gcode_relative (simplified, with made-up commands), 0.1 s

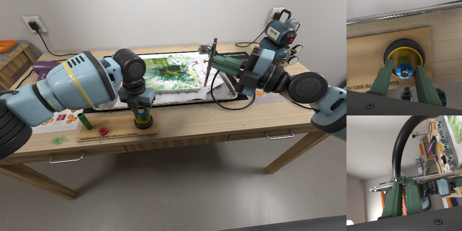R 580 -169 1026, 60 80 2, 0 2 -100, 8. L 592 77 817, 0 0 -100, -34 -94 0, 35. Base. Head -6 49. Camera 212 -8 1241, 65 -6 -76, -10 -100 0

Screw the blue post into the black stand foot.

T1 G91 G1 X0.0 Y0.0 Z0.0 A0.0 B0.0 C0.0 S0.0
T2 G91 G1 X-0.5 Y-0.4 Z0.8 A0.0 B-0.1 C10.2 S35.4
